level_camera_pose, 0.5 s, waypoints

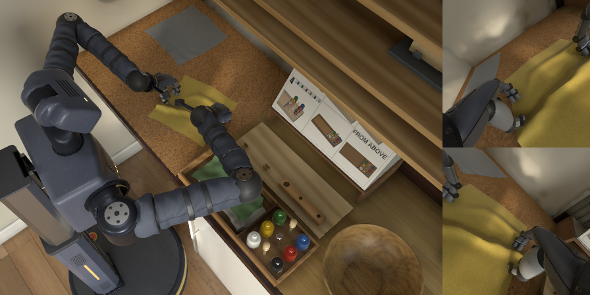R -22 1317 866, -2 100 4, 54 -2 84, 33, tips 15 25 123, 23 72 125, 6 73 124, -10 41 64, -21 39 58. L -192 1317 983, 5 100 0, -58 3 -82, 33, tips 15 -25 123, 24 -74 125, 6 -73 125, -10 -40 66, -22 -39 59. Base. Camera 1332, 0 87 50, 100 0 0
R494829466498600504554498584033t500500500i500500500m500500500r500500500l500500500 L452829496505600500442503418033t500500500i500500500m500500500r500500500l500500500 B500500500

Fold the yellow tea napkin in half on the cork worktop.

R494830465498600504553498585000t502522494i499486498m499486497r500500494l501501496 L451830494504600499442501418000t502477494i499514497m500512496r500500495l501500497
